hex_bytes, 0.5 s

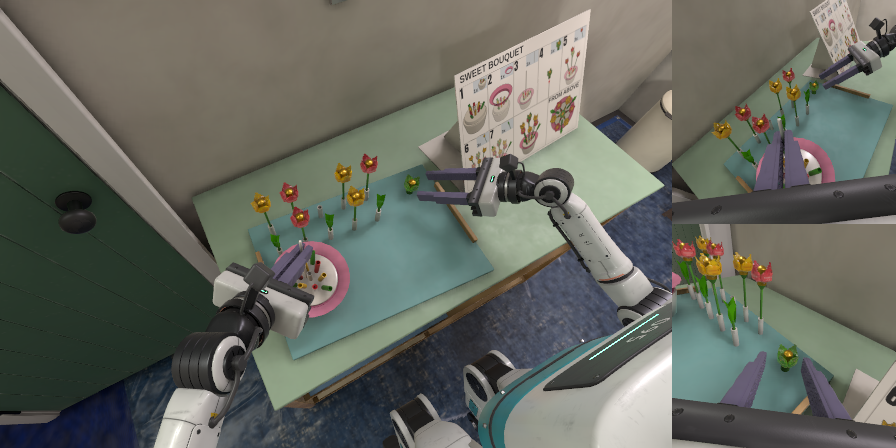R 204 696 474, -78 50 37, 43 0 90, 55. L -70 555 241, 29 59 75, 92 3 -38, 4. Camera 765, -2 88 47, 100 2 0

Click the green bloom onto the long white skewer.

7D28528347E280981692F800800800800800800FFB
